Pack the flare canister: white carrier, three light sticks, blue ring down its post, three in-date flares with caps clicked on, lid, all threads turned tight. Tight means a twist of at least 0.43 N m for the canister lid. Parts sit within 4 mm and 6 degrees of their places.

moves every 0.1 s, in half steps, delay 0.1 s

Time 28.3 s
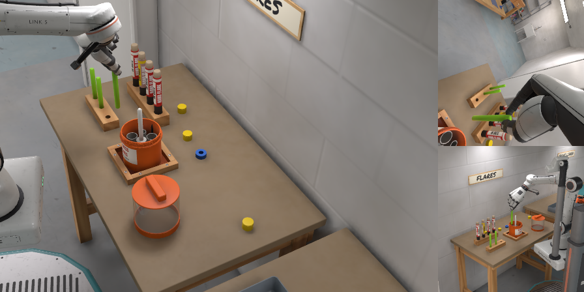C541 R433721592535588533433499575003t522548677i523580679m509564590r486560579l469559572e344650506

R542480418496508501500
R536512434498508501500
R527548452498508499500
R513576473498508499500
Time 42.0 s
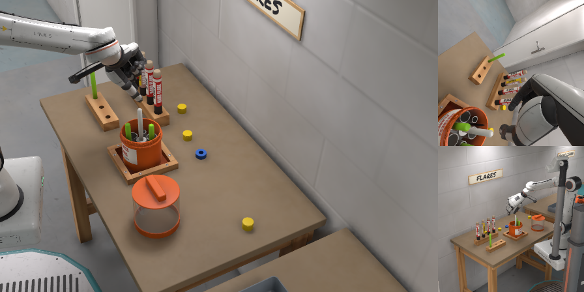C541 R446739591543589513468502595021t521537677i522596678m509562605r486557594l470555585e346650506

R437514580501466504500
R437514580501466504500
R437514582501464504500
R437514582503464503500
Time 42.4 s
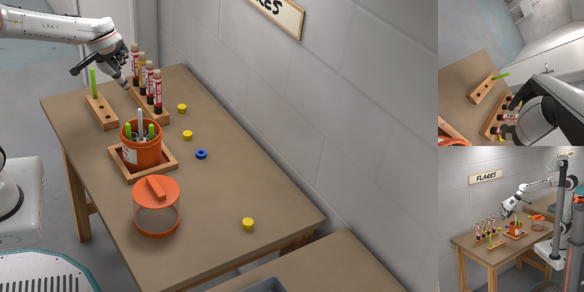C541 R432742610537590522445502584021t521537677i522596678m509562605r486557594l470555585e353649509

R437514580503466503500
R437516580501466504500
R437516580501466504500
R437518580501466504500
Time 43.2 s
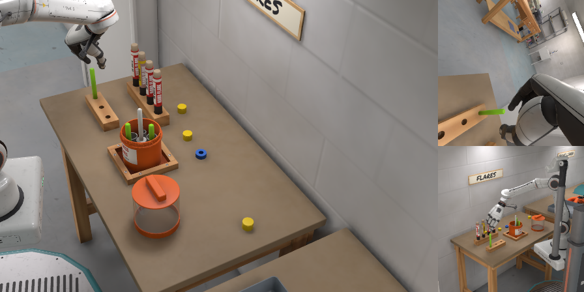C541 R405750645521591535412502548021t521537677i522596678m509562605r486557594l470556585e369652529

R480506525
R492502509502496501500
hold
R499500498501500502500
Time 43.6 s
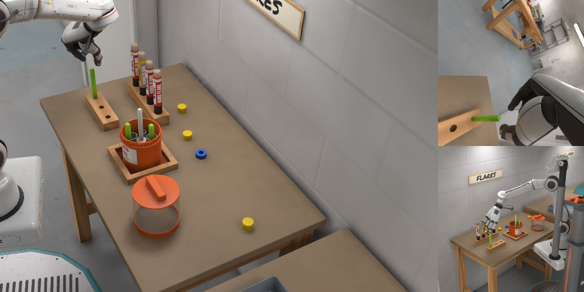C541 R402751650517591537409501541021t521537677i522596678m509562605r486557594l470556585e372653535

R499500498
Rt500502500i499501501
R501510496t500505500i499496501
R503528495t500505500i500491500
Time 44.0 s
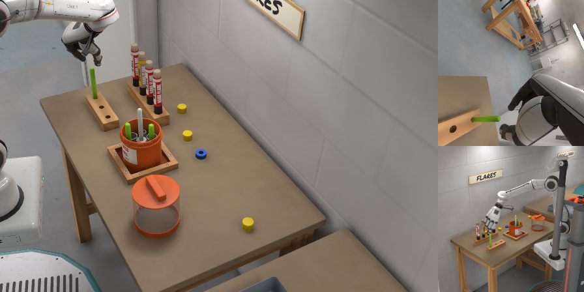C541 R402751650517591537409500541020t521538677i521597678m509562605r486557594l470556585e372653535

R501538498t500505500i500493500
R499536498t500501499i500497499
R499526498t500505499i500495499m500500498r500500498l501500498
R499516498t500502500i501496500m500500501r499500500l501500500
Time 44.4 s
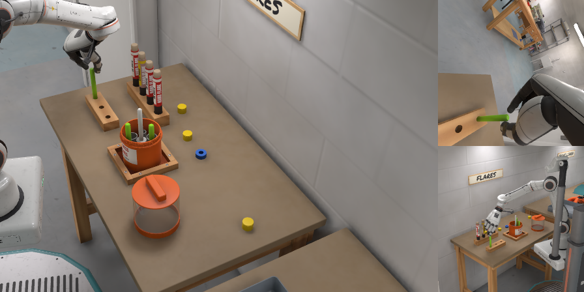C541 R402759649517591537409500541011t522543676i522589678m509562605r486557594l470555585e373654537

R499506498t500502501m500500501r500500501
Rt499502500i500496500r500500501l500500501
Rt500504500i500495500
Rt500505500i500495500
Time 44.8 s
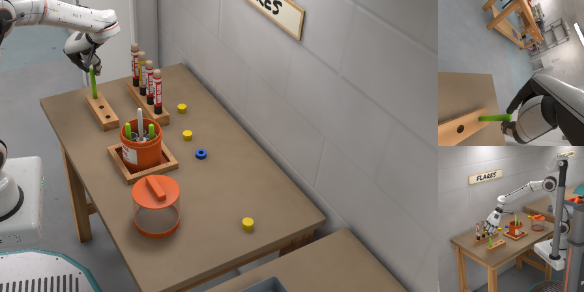C541 R402761649517591537409500541005t521547676i522584678m509562606r486557594l470555585e374655538

Ri500495500
Rt500502499i500497499m500500499l500500499
Rt500506497i501493497m500500495r500500496l501500496
R499484498t501507497
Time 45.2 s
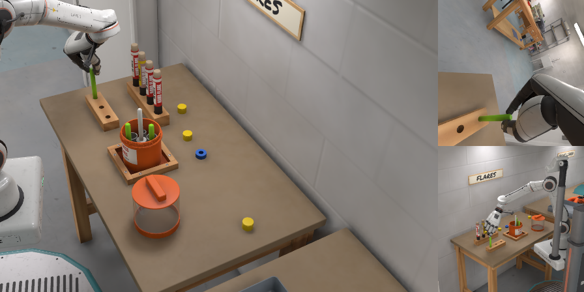C541 R402760649517591537409500541003t521548677i522582678m509562605r486557594l470555584e374655538

R499460498t501508498i501493498m500500495r500500496l501501496
R503430495m500500496r500500496l501501496
R507414489m500500496r500500496
R520408475m500500496r500501496l500501497
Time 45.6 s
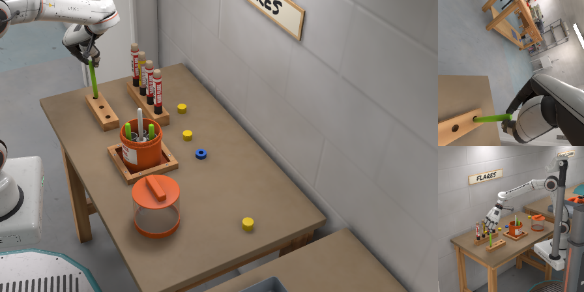C541 R403750649517591537409500541002t521549676i523581678m509563599r486557588l470556579e372654535

R533416458500502500500m500500496r500501496l500501497
R545432442m500500496r500501496l500501497
R556448431m500500496r499501496l500501497
R561462425m500500496l500501497
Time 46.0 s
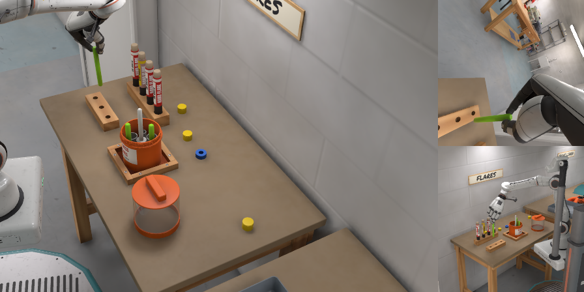C541 R410733639517591538409500542002t521549676i523581678m509563594r486558583l470558575e369651527

R563468424498502501500m500501496r499502498l500501498
R563470424
R564470422
R563470420r500502499
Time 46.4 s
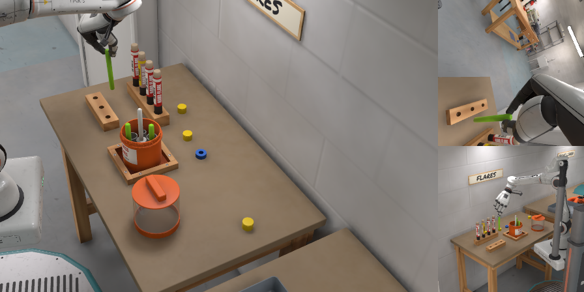C541 R424726623517591538410499543003t521549676i523581678m509564589r486560580l469559573e368650522

R562468422498502499500
R562468422
R562470422
R562478422496502501500
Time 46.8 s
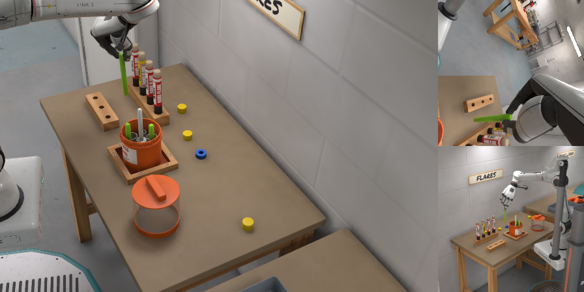C541 R437719606518591538410500543003t521549676i523581678m509564589r486561580l469559572e370650520

R562486422
R553514436
R539548450498502499500
R522576470
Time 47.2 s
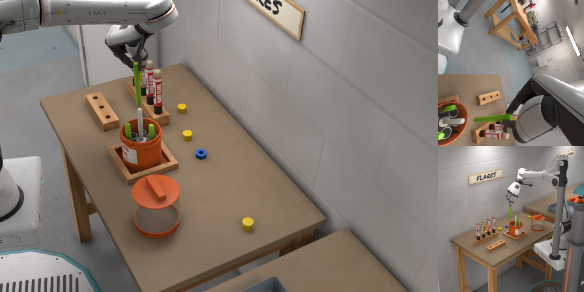C541 R450719591517591537410499544003t521549676i523581678m509564589r486561580l469559572e375651519

R509588487
R501576496
R499554498
R499528496
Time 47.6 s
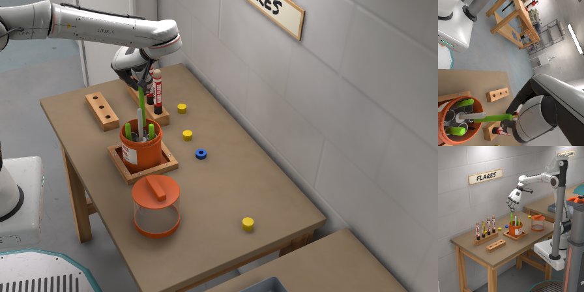C541 R452736589518591536411500545003t521549676i523581678m509564589r486561580l469559572e378652520

R498510499
hold
hold
R496502499
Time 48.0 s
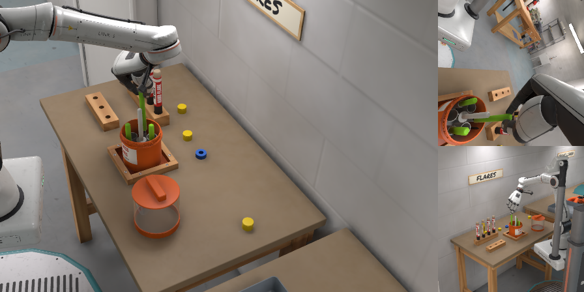C541 R452739589518591536411500545003t521549676i523581678m509564589r486561580l469559572e379652520

R492506502
R491508505
R492508502
R496510499
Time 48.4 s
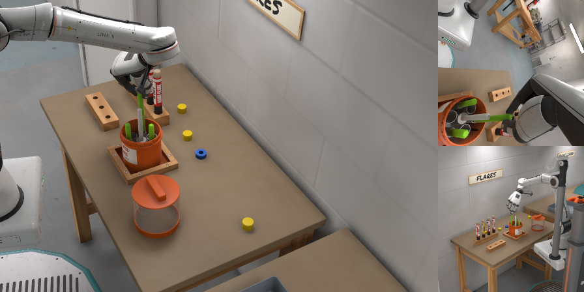C541 R451740590518592536411500545003t521549676i523581678m509564589r486561580l469559572e379652520

R499512498
R499510498
hold
hold
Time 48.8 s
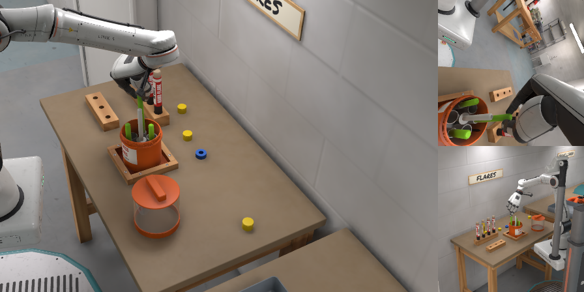C541 R450743590518592536411500545003t521549676i523581678m509564589r486561580l469559572e379652520

hold
R501520496
R505544494
R505560494
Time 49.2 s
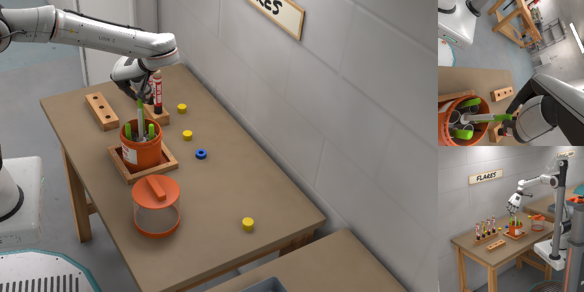C541 R451746590518592536411500545003t521549676i523581678m509564589r486561580l469559572e380652521

R501560498
R499550498
R499534498t501506499i501494499
Rt500502500i500498500
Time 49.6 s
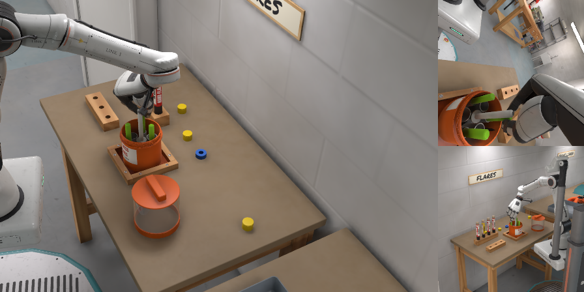C541 R452758589518592536411500545003t521549676i523581678m509564589r486561580l469559572e384654522

R497498497t500499500i500501500
R498494499i500501499
R499494498t500498499i500502499
R499494498t500498500i499503500
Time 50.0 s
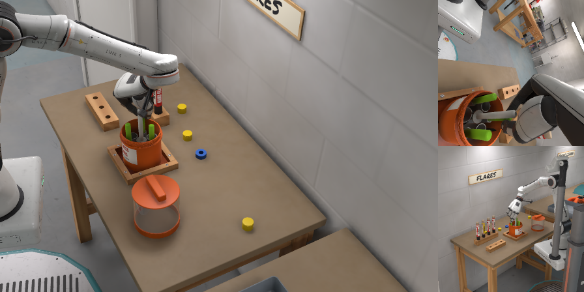C541 R451759589518591536411500545005t521547677i523583678m509564589r486561580l469559572e385654522

Rt500494500i499507500m500499503r500499502l500499502
Rt500490500i499512500m500500503r500500505l501497504
Rt500493500m500498509r500498505l501498507
Rm500499505r500495506l501499504
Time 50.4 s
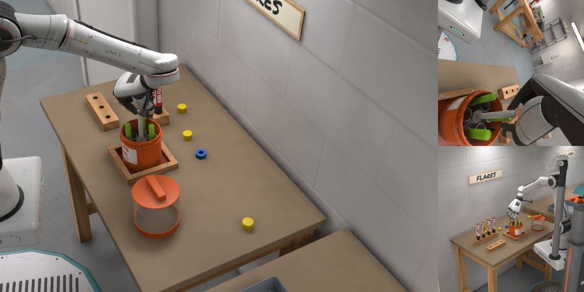C541 R451758589518591536411500545018t521539676i522592678m510563592r486560583l469557575e384654522

Ri499501500m500497507r500497506l500500502
R499482498500502500500t500494500i500505500m499498506r500498505l500500502
R498456499502506499500t500490500i500509500
R506440498503512497500m500500503r500500503l501500502
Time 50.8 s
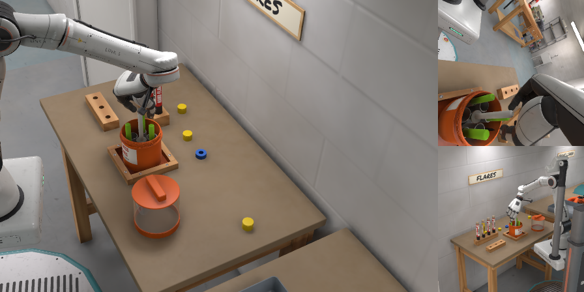C541 R452756589519591536411500546024t521535676i521599678m509560602r486556590l469556580e384654522

R516438497503518497500m500501502l501500502
R541464496503522497500m500501502r500501502l500500502
R566498497503526497500m500501502r500501502l500500503
R583530498505528496500m500501502
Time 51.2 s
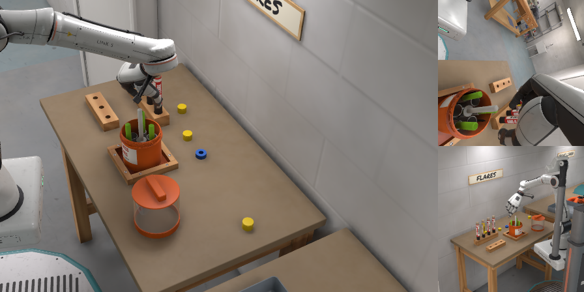C541 R458746589526590535419501558034t521528676i521605678m509561604r486557593l469556582e379652519

R589546498505530494500m500501501
R587556496505530494500l501499501
R582564496504530493500
R576574496504532493500
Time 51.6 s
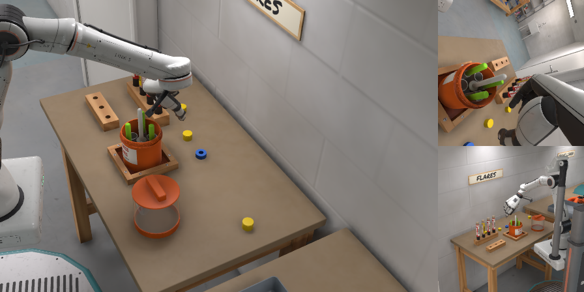C541 R478756589534589530433500575035t521528676i521605678m509562605r486557594l470556585e389656521

R566580497506532492500
R556586498505530490500
R547588498503528491500
R533574498502524493500
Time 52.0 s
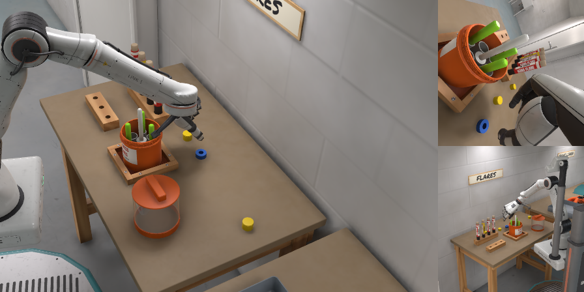C541 R493774588544586524452500588035t521528676i521605678m509562605r486557594l470555585e399660523

R522554497503518495500
R510528497
R501512498
R498500499499502498500
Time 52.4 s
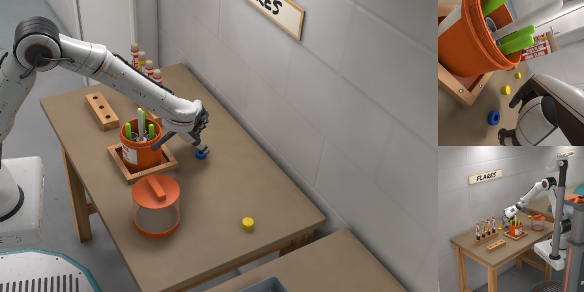C541 R498784588548585520462500592035t521528676i521605678m509562605r486557594l470555585e405664525

hold
hold
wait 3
R498498501
hold
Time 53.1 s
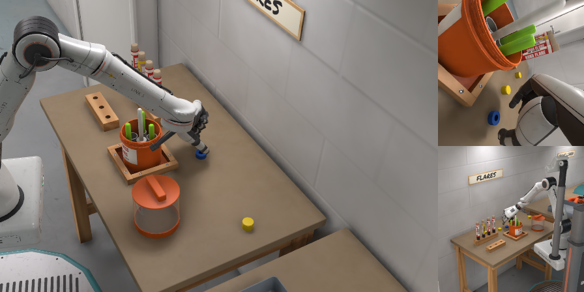C541 R498784588549585520462500593035t521528676i521605678m509562605r486557594l470555585e404664525

hold
R498516494t500501500i500499500
R499532490t500505500i500495500
R498538492502500499500
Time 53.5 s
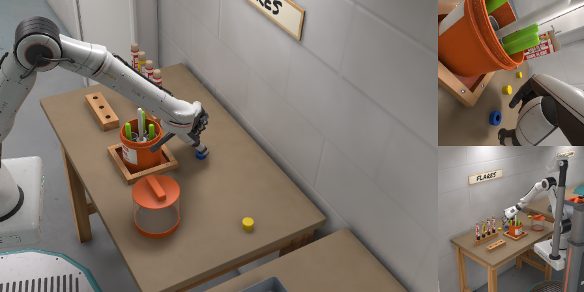C541 R497787587549585520462500593034t521528676i521605678m509562605r486557594l470555585e405664525

R499530496t500504500i500495500
R497522497t500504500i500495500
R498512499i500495500
R499504498t500503500i499495500
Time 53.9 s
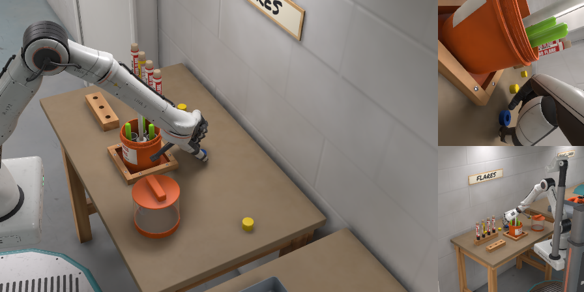C541 R497793587549585520462500593025t521534676i522598678m509562605r486557594l470555585e409667525

Rt500504500i499495500
Ri500495500
R498498499t500504500i500494500
Rt500504500i501494500
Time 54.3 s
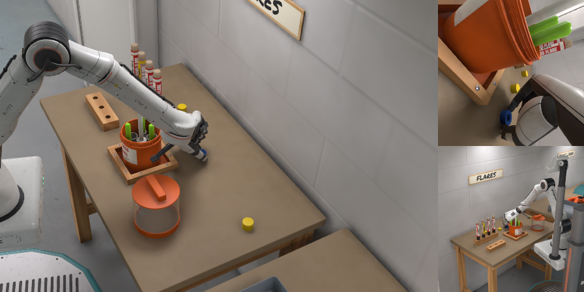C541 R498794587549585520462500593019t521538677i521593678m509562605r486557594l470555585e409667525

Rt500501500i500497499r500500499
R498494499t500502500m500500498r500500497l500500498
R499476498500498500500t500502499m500500496r500500496l500501497
R499454498m500500496l500501497
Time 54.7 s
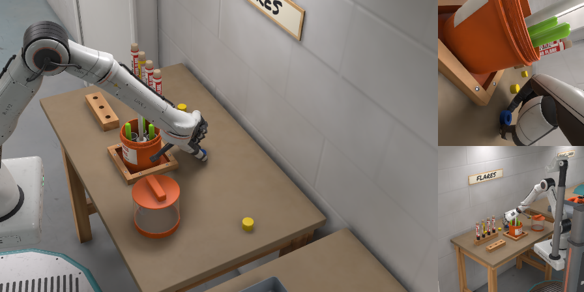C541 R497793587549585520462500593018t521537677i521591678m509562604r486557592l470555584e409667525

R499428498500498500500m500500497r500501497l500501498
R495412497500496500500
R488402495500496500500
R477402494500496500500
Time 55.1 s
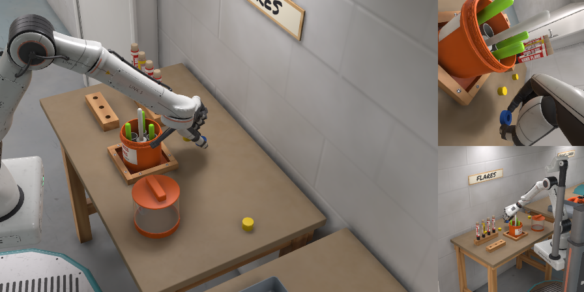C541 R497777587549584522460500592018t521538676i521591678m509562601r486558589l469557581e402662523

R467406493500496500500
R456410493501496502500
R445418490499496502500
R435424486498496501500
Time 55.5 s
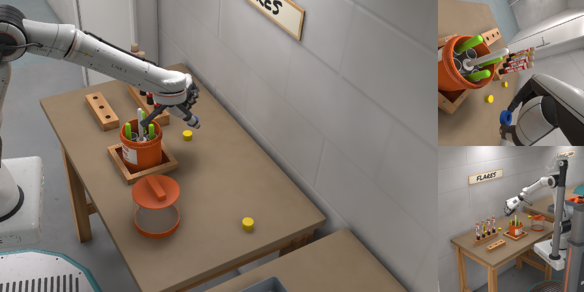C541 R489757585548584523457500590018t521538676i521591678m509562601r486558589l469557581e389655520

R427432487500494500500
R421436487
R418444485501496502500
R416454484499494502500
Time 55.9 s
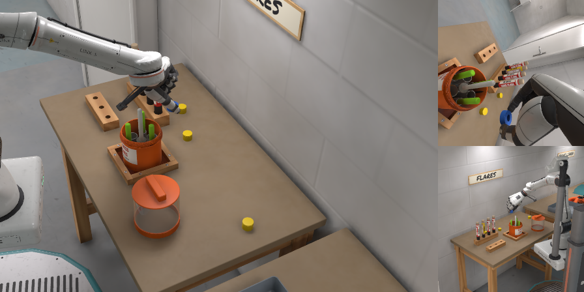C541 R473743583548584524455500589018t521538676i521591678m509562601r486558589l469557581e370650515

R414472485499494502500
R416492486
R434508489501496502500
R456512493
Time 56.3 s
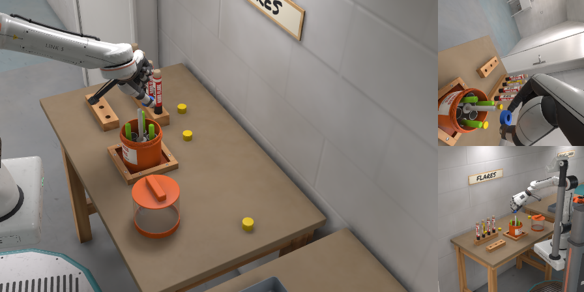C541 R455738580548584526452500588018t521538676i521591678m509562601r486558589l469557581e352649510

R478508496
hold
hold
hold
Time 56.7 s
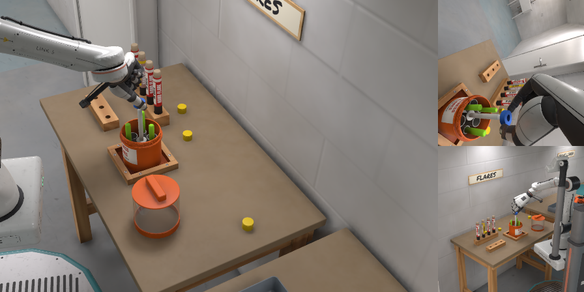C541 R451739579547584526451500587018t521538676i521591678m509562601r486558589l469557581e347650509

hold
R499500498
hold
R501500498
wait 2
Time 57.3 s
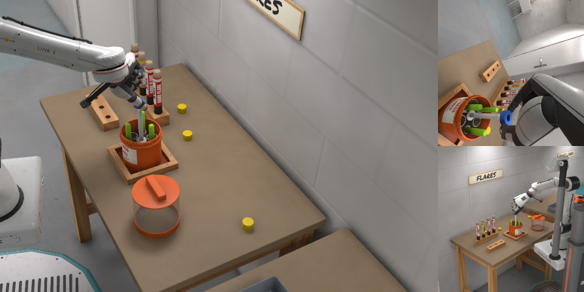C541 R451740579546585526451500587018t521538676i521591678m509562601r486558589l469557581e348650509

hold
R498508499
R498516501
R498520501
R498522499
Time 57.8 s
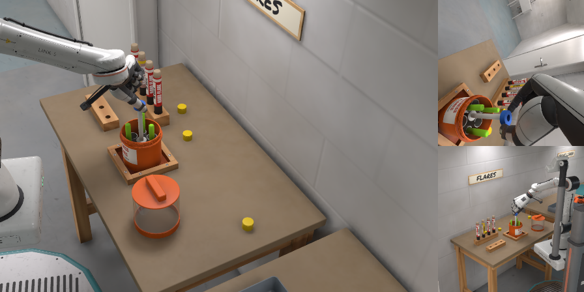C541 R451742579547585526451500587018t521538676i521591678m509562601r486558589l469557581e348649509

R499528498
R499534498
R499534498
R499530498i500499500m500500499l501500499
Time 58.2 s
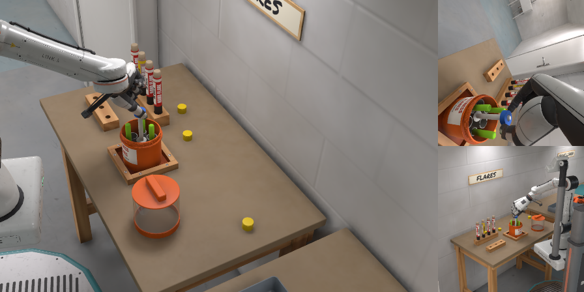C541 R451749579546585526451500587018t521538676i521591678m509562601r486558589l469557581e351649510

Rt500501500l500500499
Rt500499500i500501500m500500501l500500501
R499492498t500498500i500501500m500500501l500500501
R500492500t500498500i500502500
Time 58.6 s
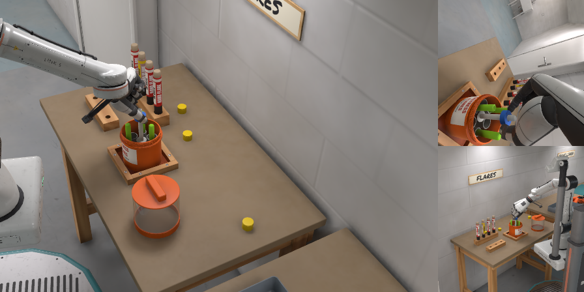C541 R451752579546585526451500587019t521537676i522592678m509562601r486558589l469557581e352649511

Rt500497500i500503500
Rt500494500i500508500m500500501r500500502l500500501
Rt500494500i499509500m499500502r500500503l500499502
Rt500497500m499500503
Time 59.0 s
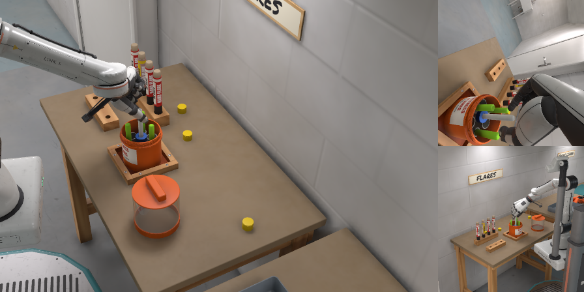C541 R451751579547585526451500587027t521532676i522598678m509562602r486558590l469557582e352649510

Ri500503500r500500503l501500502
R499488498498498501500t500503500i500498500m500500502r500499502l501500502
R499466498498496501500
R501438502500492500500
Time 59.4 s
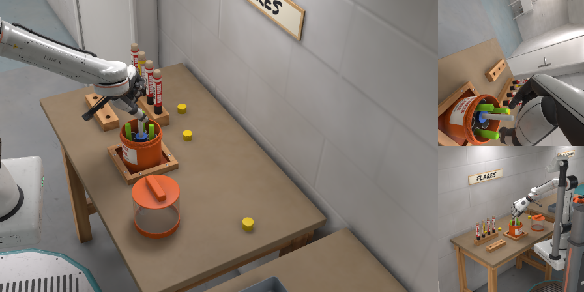C541 R451749579546585526450501587029t521532676i522602678m509562605r486557593l470556584e352649510

R502418508500488500500
R506414525500484500500
R510432553501480502500
R516462579501478502500
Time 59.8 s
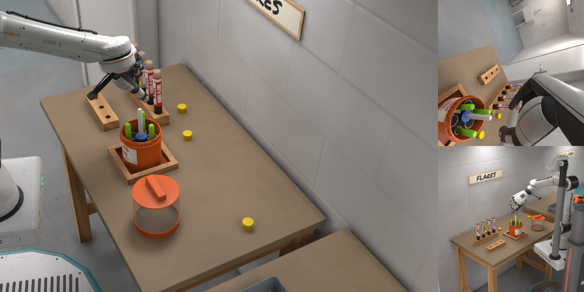C541 R451732583544585530442501581027t521533676i522600678m509562605r486557593l470556585e350649510

R519490597501478502500
R518508601502478499500
R519518603502478499500
R518522599502480499500
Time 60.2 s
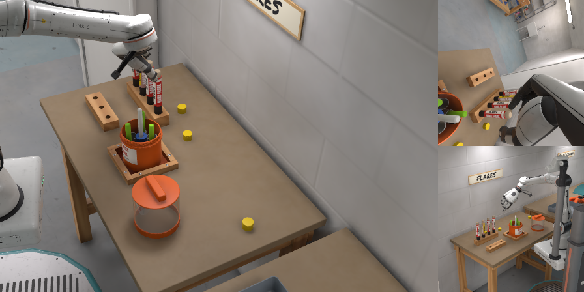C541 R455731604537585536429501570027t521533676i522600678m509562605r486557593l470556585e366650516

R517526595504480501500
R514524581504482501500
R510520560504486499500
R505512536504492499500
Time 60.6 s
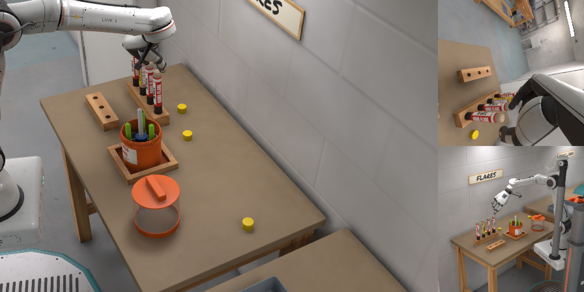C541 R459736624531586541420500560027t521533676i522600678m509562605r486557593l470556585e382654527

R500506515
hold
hold
hold
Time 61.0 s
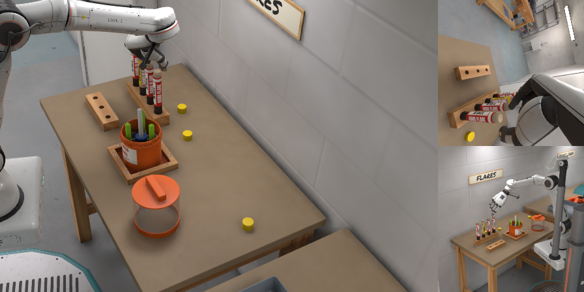C541 R459738627531585543419500558027t521533676i522600678m509562605r486557593l470556585e385656530

hold
hold
R499496496
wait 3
R500516500t500504500i500494500
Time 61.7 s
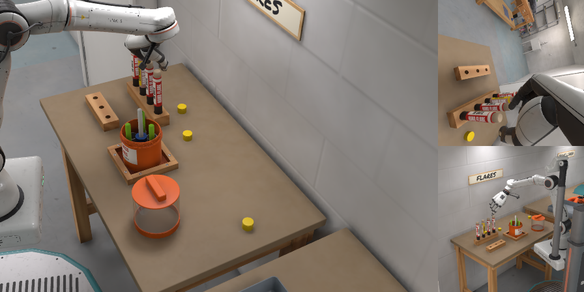C541 R459737627531585543419500558027t521533676i522600678m509562605r486557593l470556585e385655530

R501532504
R501538504t500504500i500494499
R500532500t500504500i500496499
R497522497
